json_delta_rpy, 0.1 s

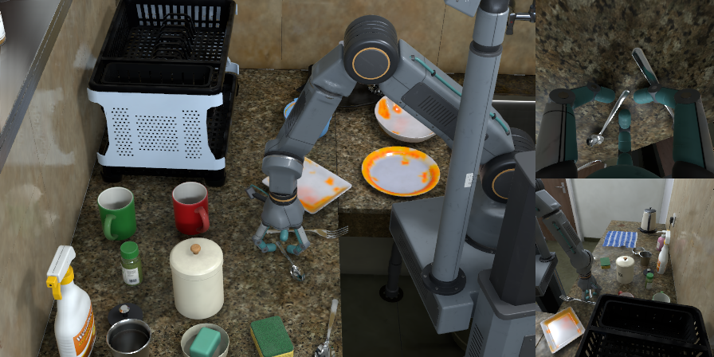R 188 437 -1, 0 0 -100, 17 -99 0, 29, tips 0 -23 132, 19 11 132, -19 11 132. Camera -1201 772 1402, 75 -16 -64, -21 -98 0

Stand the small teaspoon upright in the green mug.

{"arm": {"grip": 0.22}}
